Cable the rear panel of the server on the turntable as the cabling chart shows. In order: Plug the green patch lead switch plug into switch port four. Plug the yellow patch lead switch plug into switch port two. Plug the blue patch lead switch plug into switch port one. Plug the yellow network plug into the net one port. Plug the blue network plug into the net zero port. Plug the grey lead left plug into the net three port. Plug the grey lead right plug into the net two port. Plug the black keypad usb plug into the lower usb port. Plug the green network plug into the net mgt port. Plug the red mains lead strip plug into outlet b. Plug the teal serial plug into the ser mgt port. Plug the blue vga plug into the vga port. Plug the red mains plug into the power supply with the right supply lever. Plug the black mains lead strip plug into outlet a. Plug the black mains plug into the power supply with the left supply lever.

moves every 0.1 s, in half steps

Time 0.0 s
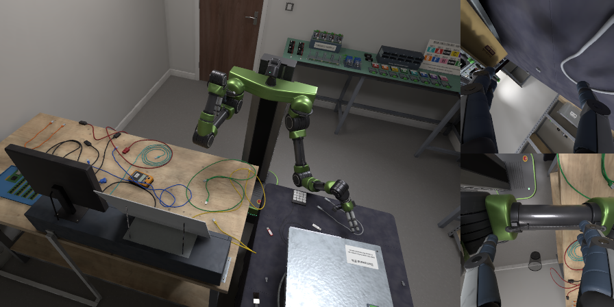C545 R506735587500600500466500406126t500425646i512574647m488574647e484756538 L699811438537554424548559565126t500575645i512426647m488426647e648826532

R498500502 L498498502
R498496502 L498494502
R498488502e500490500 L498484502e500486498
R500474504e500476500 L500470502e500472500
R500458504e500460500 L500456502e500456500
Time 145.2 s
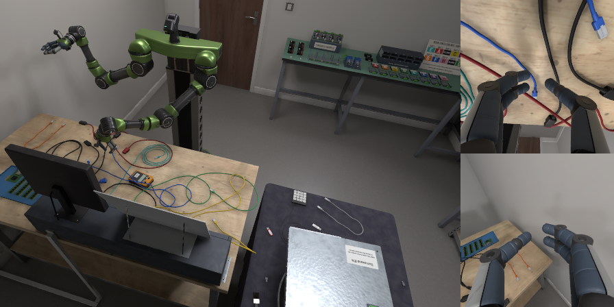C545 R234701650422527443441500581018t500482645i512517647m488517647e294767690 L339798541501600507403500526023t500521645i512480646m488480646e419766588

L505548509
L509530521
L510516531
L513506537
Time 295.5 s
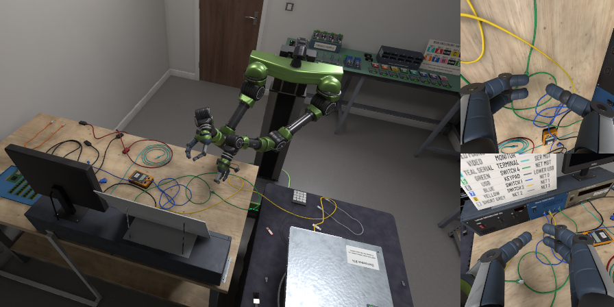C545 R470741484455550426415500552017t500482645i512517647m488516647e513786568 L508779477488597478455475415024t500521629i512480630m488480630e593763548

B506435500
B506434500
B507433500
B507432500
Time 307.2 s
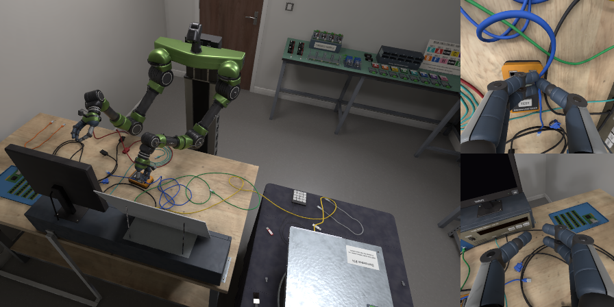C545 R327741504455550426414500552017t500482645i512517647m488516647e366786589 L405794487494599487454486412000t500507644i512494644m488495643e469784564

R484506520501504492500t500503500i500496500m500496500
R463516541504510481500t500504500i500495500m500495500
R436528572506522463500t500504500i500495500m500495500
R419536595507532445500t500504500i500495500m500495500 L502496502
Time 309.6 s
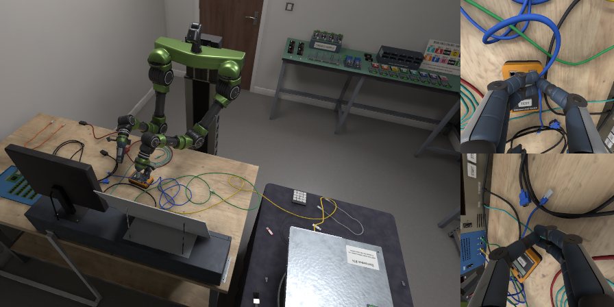C545 R365791515485581443478554582000t500495643i512503646m488503646e399811620 L405794487494599487454486412000t500507644i512494644m488495643e469783564

Rt500497500
hold
Rm500501500
Rt500499501
Rt500510495i500491495m500492495
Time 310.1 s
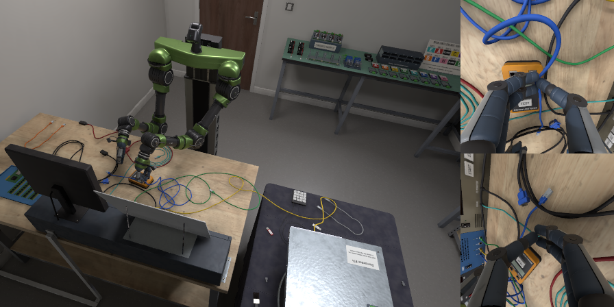C545 R365792515486581443478554582000t500493643i512504646m488504646e399812620 L405794486494599487454486412000t500507644i512494644m488495643e469783564

Rt500522487i500482490m500482490
R504496501t500524484i500480488m500480488
Rt500515491i500486493m500486493
Rt500507496i500493496m500493496
R504498500t500501500i500498499m500498499
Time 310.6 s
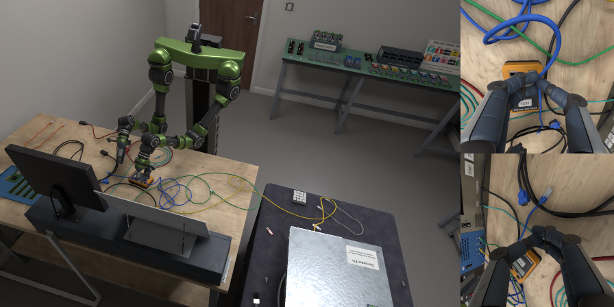C545 R365792515486581443478554582000t500499640i512500644m488500644e399812620 L405794486494599487454486412000t500507644i512494644m488495643e469783564

Rt500495502i500503501m500503501
Rt500493503i500504502m500504502
R502498502
hold
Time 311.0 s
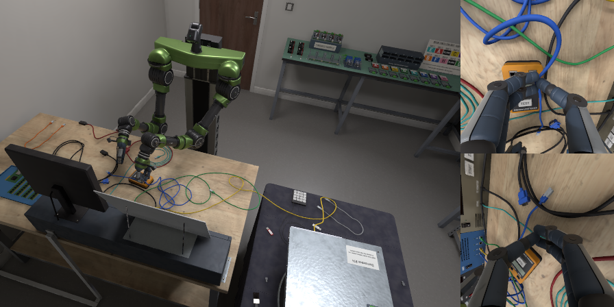C545 R365792514486581443478554582000t500494642i512504646m488504646e399812620 L405794486494599487454486412000t500507644i512494644m488495643e469783564

R502510502
R500534504t500511495i500491496m500492496
R500552504t500522487i500482490m500482490
R500558504t500526483i500478487m500478487
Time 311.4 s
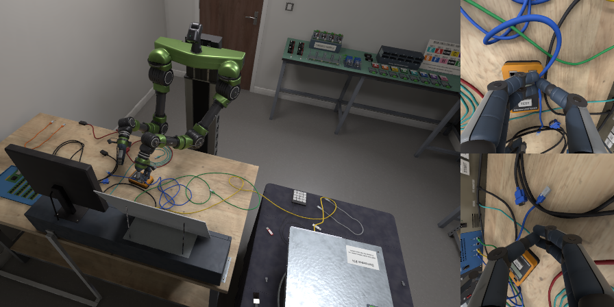C545 R365796515486581443478554582000t500497641i512501645m488501645e400812623 L405794486494599487454486412000t500507644i512494644m488495643e469783564

R502552502t500518489i500484491m500484491
R502538502t500509495i500491495m500491495
R502526502t500503498i500496498m500496498
R502516502t500498501i500501501m500501501
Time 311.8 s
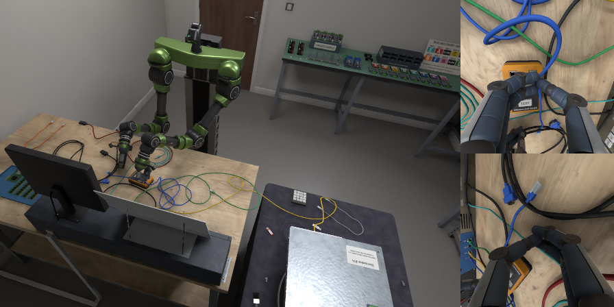C545 R365803515486581443478554582000t500499640i512500644m488500644e402813627 L405794486494599487454486412000t500507644i512494644m488495643e469783564

R495508505t500493503i500505502m500505502
R479504509t500493503m500504502
R465500512
R458498515
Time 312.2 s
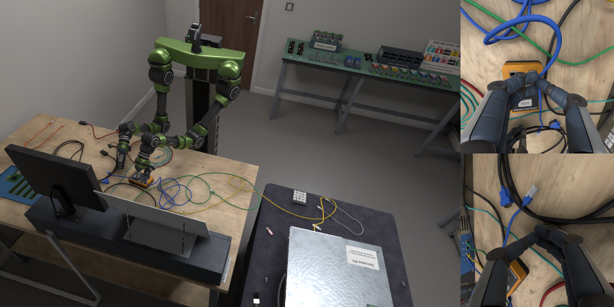C545 R362804516486581443478554582000t500493642i512504646m488504646e402813627 L405794486494599487454486412000t500507644i512494644m488495643e469783564

R454498516t500504499i500497499m500496499
R452498518t500517492i500487494m500486493
R452498516t500497502i500499502m500498501
R452498518t500496503i500500502
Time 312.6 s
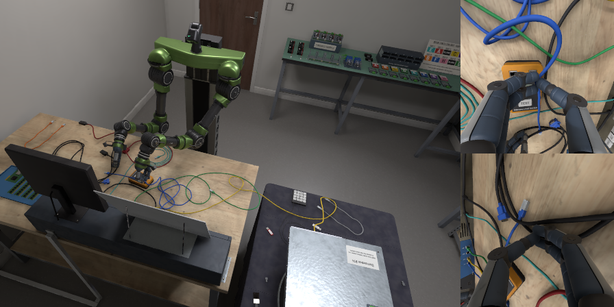C545 R355805518486581443478554581000t500495642i512502645m488502646e400813627 L405794487494599487454486412000t500507644i512494644m488495643e469783564

R452498518t500497503i500500502m500500501
R454498518i500499500m500499500
R454498516t500502501i500499500
R454498516t500503501
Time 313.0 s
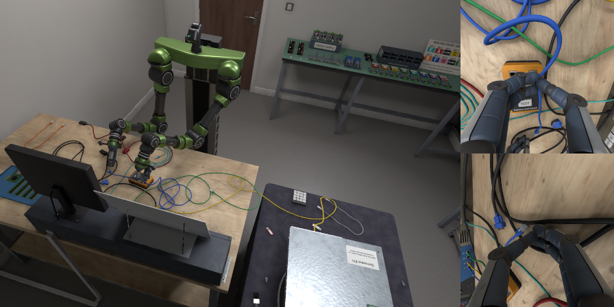C545 R347805520486581443478554582000t500492645i512502647m488502647e397812626 L405794486494599487454486412000t500507644i512494644m488495643e469783564

R452496516t500504500m500498499
R452498518t500505500i500498499m500498499
R452498518t500508496i500492496m500492496
R454498518t500519489i500483491m500482491
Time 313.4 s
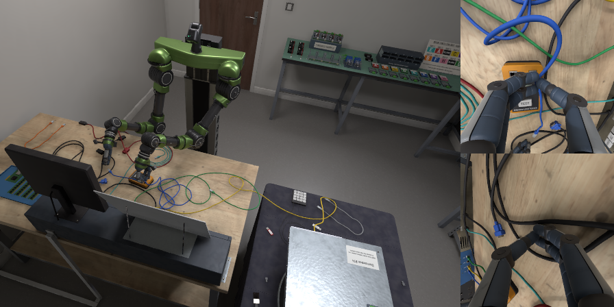C545 R339805523486581443478554582000t500495646i512502647m488503647e394812625 L405794486494599487454486412000t500507644i512494644m488495643e469783564

R461496513t500529479i500474484m500474484
R475498509t500529479i500474484m500474484
Rt500526481
Rt500522484i500480487m500480487
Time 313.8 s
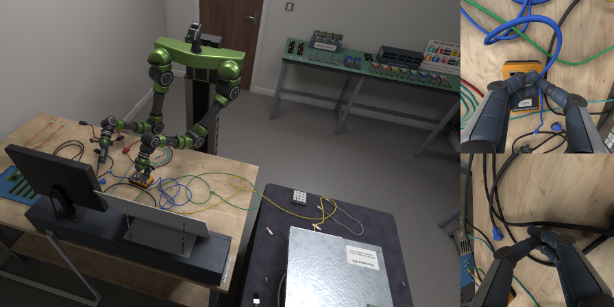C545 R334805524486581443478554582000t500506639i512492642m488491642e392811624 L405794486494599487454486412000t500507644i512494644m488495643e469783564

Rt500517488i500485490m500485490
Rt500517488
hold
hold
hold
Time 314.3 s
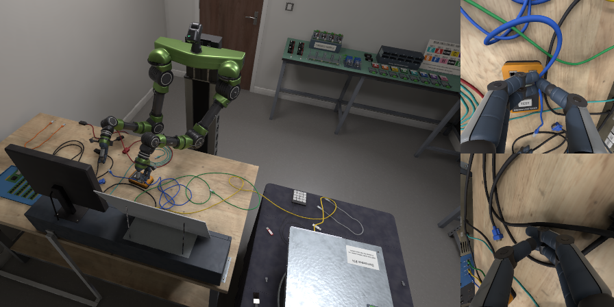C545 R334805524486581443478554582000t500506639i512491642m488491642e392811624 L405794486494599487454486412000t500507644i512494644m488495643e469783564

hold
hold
hold
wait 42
R504490501t500516488i500486491m500487491 L508496499500498500500
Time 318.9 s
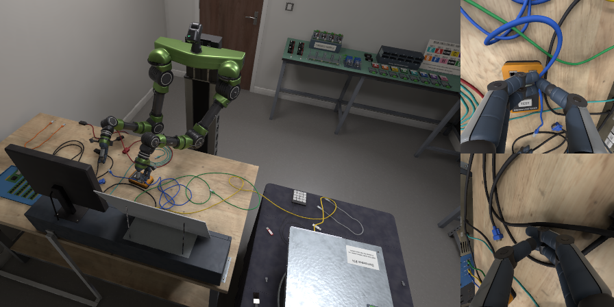C545 R334805524486581443478554582000t500506639i512491642m488491642e392811624 L405794486494599487454486412000t500507644i512494644m488495643e469783564

R508480501t500506495i500497496m500497496 L515494494500494500500
R508462501t500487504i500515503m500515503 L527490489500490500500
R504444501t500475506i500524504m500525504 L534490484500488500500
R492422503t500475507i500523505m500523505 L540494481500486500500
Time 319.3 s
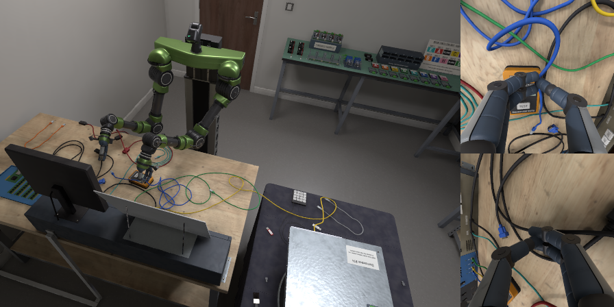C545 R334799524486581443478554582000t500504637i512496640m488496639e390811622 L409793484495599487458486410000t500507644i512494644m488496643e469783563

R477406507i500523506m500523506 L542500481500486500500
R461394511t500476508i500523508m500523508 L540506481500486500500
R452390516i500523508m500523508 L536510483500488500500
R446396517t500478507i500520507 L527512489500490500500
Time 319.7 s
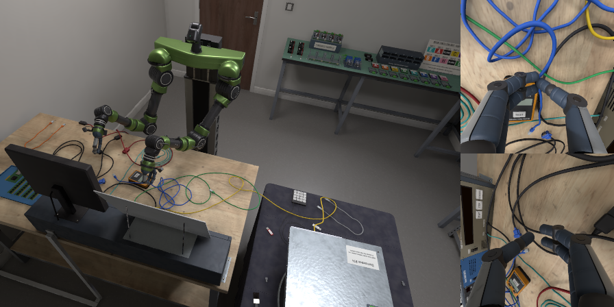C545 R329785525486581443478554582008t500487643i512512645m488513645e381807616 L414794482495599487464486408000t500507644i512494644m488496643e472784562

R446408517t500492502i500508502 L515512494
R461436513 L508508499
R479464509
hold
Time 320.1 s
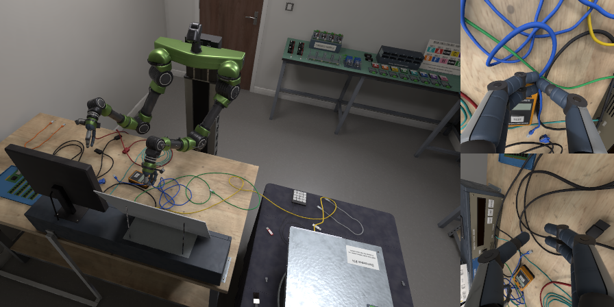C545 R322774528486581443478554582023t500479645i512520647m488520647e372801611 L416796481496599487467486407000t500507644i512494644m488496643e473785563

Rt500501500i500499499m500499500
hold
hold
L502506502t500501499i500508486m500506487
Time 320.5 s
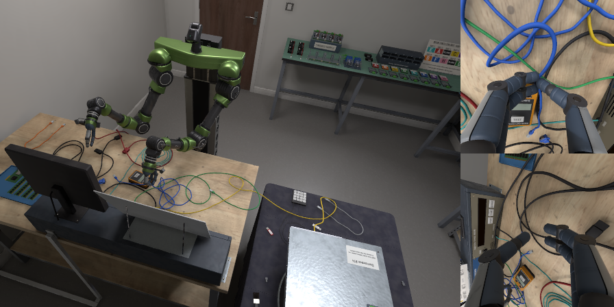C545 R322773528486581443478554582022t500480645i512519646m488519647e371801611 L416796481496599487467486407000t500507644i512494643m488496642e473785563

L502514502t500527501i500512483m500511484
R502498502 L502520502t500518500i500514482m500513483
L502518502t500509498i500509490
L502512502t500497497i500504496m500504496
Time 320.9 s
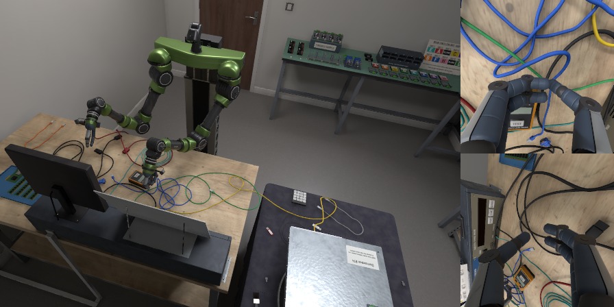C545 R322773528486581443478554582021t500480645i512519646m488519647e371801611 L416798481496599487467486407000t500524643i512509624m488509624e473786563

Lt500513493i500472506m500472506
Lt500509487
Lt500505489
L502492502t500495493
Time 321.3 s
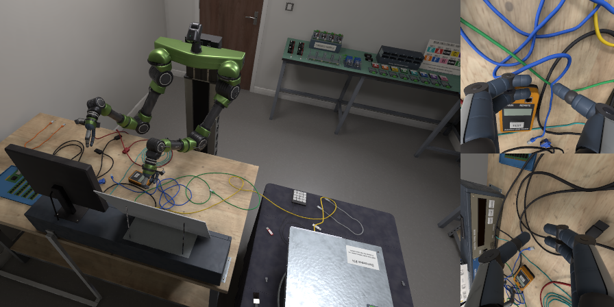C545 R322773528486581443478554582021t500480645i512519646m488519647e371801611 L416799481496599487467486407031t500531631i512482631m488482631e473786564

L502482502t500492497
L498464502t500494499
L490446503t500495500
L479428507t500496498i500504498m500504498
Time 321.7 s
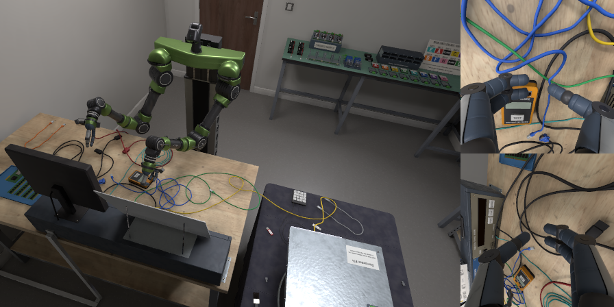C545 R322773528486581443478554582021t500480645i512519646m488519647e371801611 L415794481496599487467486407025t500523629i512480631m488481631e472785562

L471420510t500492496i500507497m500507497
L475436509t500499500i500499500m500499500
Lt500501502
hold
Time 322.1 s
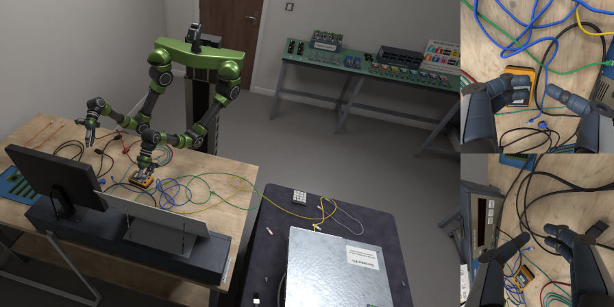C545 R322773528486581443478554582021t500480645i512519646m488519647e371801611 L411785482496599487467486407022t500521629i512481630m488481630e468779560

hold
hold
hold
L502502502508488513500
L504504503517472526500
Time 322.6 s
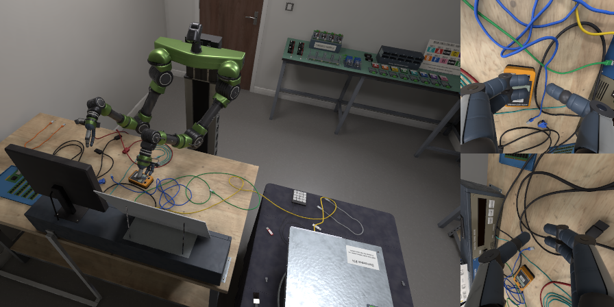C545 R322773528486581443478554582021t500480645i512519646m488519647e371801611 L411784482495599488468487406024t500521630i512480630m488480630e468779560

L506506501529456543500
L504504500537444552500
L502500498541438555500
L500494496541434557500
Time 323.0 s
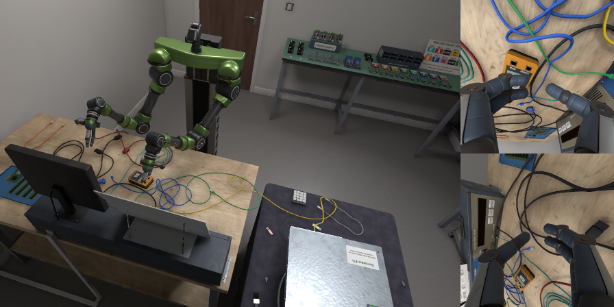C545 R322773528486581443478554582021t500480645i512519646m488519647e371801611 L411785482472596500496499400024t500521630i512480630m488480630e471779557

L495488495543432557500
L493482491543432557500
L488476487543430557500
L488472483543430555500
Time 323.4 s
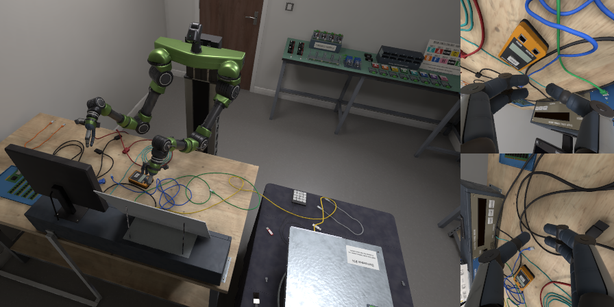C545 R322773528486581443478554582021t500480645i512519646m488519647e371801611 L408783481442582505529526408024t500521630i512480630m488480630e476780555

L485468480545430555500
L485464476547430553500
L485462474547430553500
L486458469549430550500
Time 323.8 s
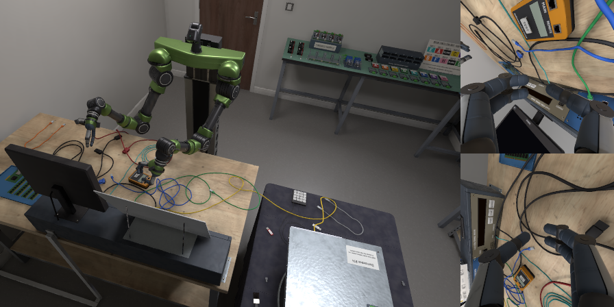C545 R322773528486581443478554582021t500480645i512519646m488519647e371801611 L405778477421561496547557433024t500521630i512480630m488480630e479781553

L488460469548428548500
L488460467550428546500
L488462465552428544500
L490464465554428544500
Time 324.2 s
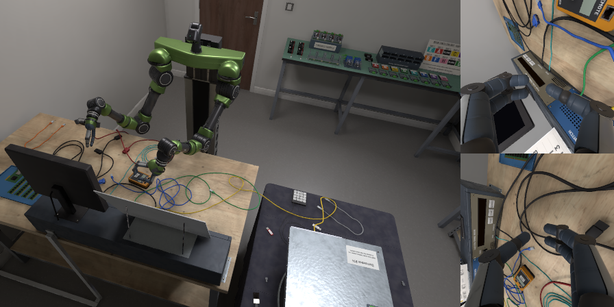C545 R322773528486581443478554582021t500480645i512519646m488519647e371801611 L403772472413544480549580466024t500521630i512480630m488480630e480780552

L490470465556428542500
L492476467555426540500
L492480471557426537500
L495486474557426535500
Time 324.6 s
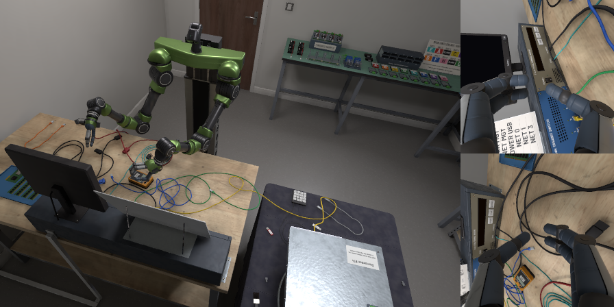C545 R322773528486581443478554582021t500480645i512519646m488519647e371801611 L401767465418534454531594515024t500521630i512480630m488480630e478778551

L495492478558426533500
L496498480560426531500
L496504486560426529500
L499508492560426527500
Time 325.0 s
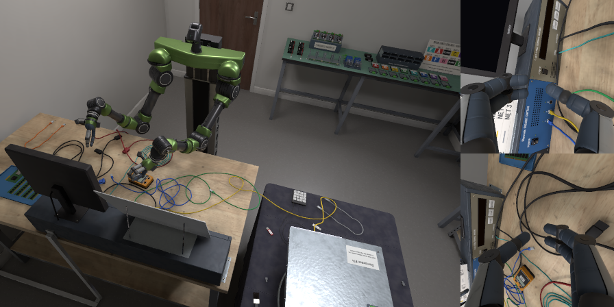C545 R322773528486581443478554582021t500480645i512519646m488519647e371801611 L400766461434539435501586551024t500521630i512480630m488480630e476775550

L500514498561424525500
L500518504561424523500
L501520510561424521500
L502524516561422519500
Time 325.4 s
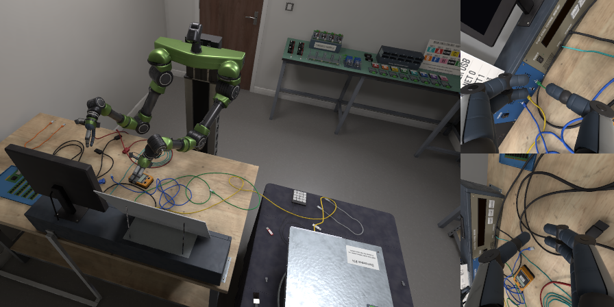C545 R322773528486581443478554582021t500480645i512519646m488519647e371801611 L400769461457555428466564569024t500521630i512480630m488480630e472772550

L503528522561422519500
L503528526559420517500
L503530528559420517500
L504530530557420517500
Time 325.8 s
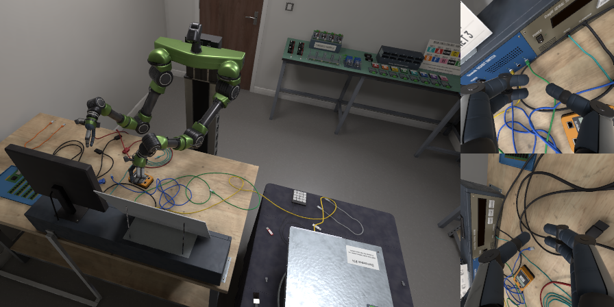C545 R322773528486581443478554582021t500480645i512519646m488519647e371801611 L400775464481574436432537563024t500521630i512480630m488480630e468769550

L502530530555420517500
L502532532555418517500
L502530530553418518500
L499528528551416518500
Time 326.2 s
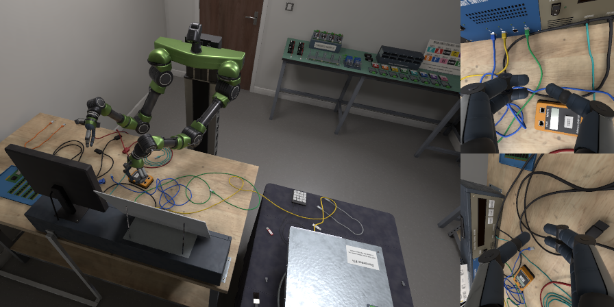C545 R322773528486581443478554582021t500480645i512519646m488519647e371801611 L401780469497590456407514534024t500521630i512480630m488480630e466766550

L499528522549416518500
L498528518547414520500
L498526512545414523500
L499522506541416523500
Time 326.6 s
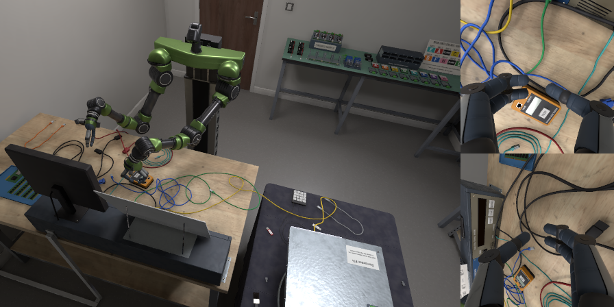C545 R322773528486581443478554582021t500480645i512519646m488519647e371801611 L400785472503597478400502496024t500521630i512480630m488480630e465763549

L497520504533428520500
L498518500524444517500
L498512502515464510500
hold
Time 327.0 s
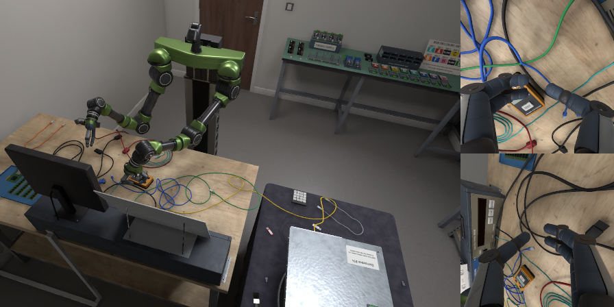C545 R322773528486581443478554582021t500480645i512519646m488519647e371801611 L400788473496600497410495457024t500521630i512480630m488480630e466763548

hold
L502498502500498502500
hold
hold
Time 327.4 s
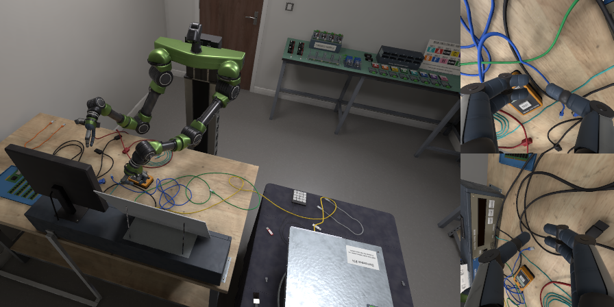C545 R322773528486581443478554582021t500480645i512519646m488519647e371801611 L399789473495600498411495454024t500521630i512480630m488480630e466763548

L502498502 B500499500
B498493500
B494482500
B489469500
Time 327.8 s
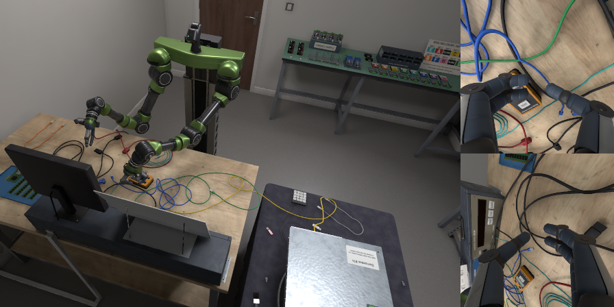C545 R320773529485581443478553582021t500480645i512519646m488519647e368801612 L397789474495600498411495454024t500521630i512480630m488480630e463763550

B485458499
B482449499
B481444499
B480443499
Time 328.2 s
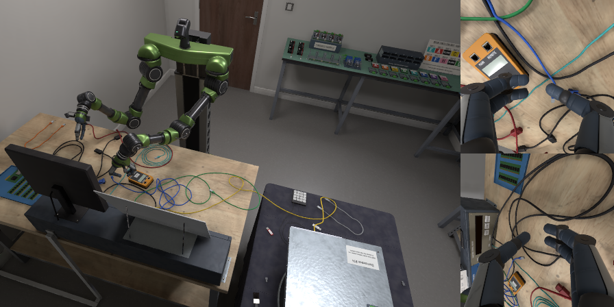C545 R300773542486581443478554582021t500480645i512519646m488519647e350801625 L377788487495600498411495454024t500521630i512480630m488480630e445763562

B481445499
B483450499
B486458499
L506500499 B489468499
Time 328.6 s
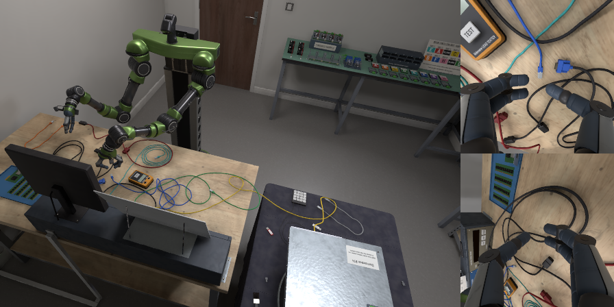C545 R280773555486581443479554582021t500480645i512519646m488519647e331801637 L357788500496600498411495455024t500521630i512480630m488480630e425763574

B493480500
hold
hold
hold
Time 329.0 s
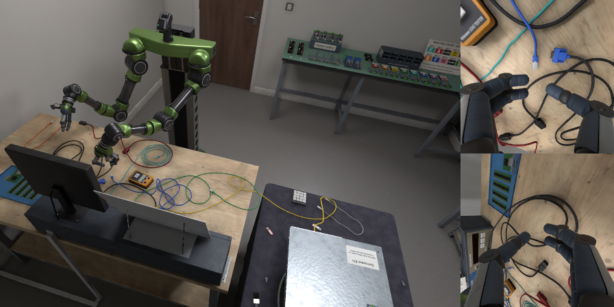C545 R276773557485581443478554582021t500480645i512519646m488519647e326801640 L353789502495600498411495455024t500521630i512480630m488480630e421763577

hold
hold
hold
hold
